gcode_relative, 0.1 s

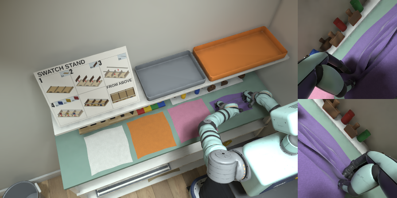R 470 -278 11, 3 0 -100, 100 0 3, 3, tips 13 30 102, 17 41 101, 3 51 103. L 464 -89 10, 2 0 -100, -100 0 -2, 2, tips 13 -34 101, 17 -45 102, 4 -51 102. Base. Camera -151 553 1449, 51 -15 -85, -34 -94 -4

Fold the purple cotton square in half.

T1 G91 G1 X-0.1 Y0.4 Z0.2 A0.0 B0.0 C0.0 S0.0
T1 M100 (thumb) -0.4 -2.5 2.4
T1 M100 (index) 0.3 1.6 1.9
T2 G91 G1 X0.0 Y0.0 Z0.0 A0.0 B0.0 C0.0 S0.0
T2 M100 (thumb) -0.2 3.0 3.1
T2 M100 (index) 0.3 -0.3 1.8
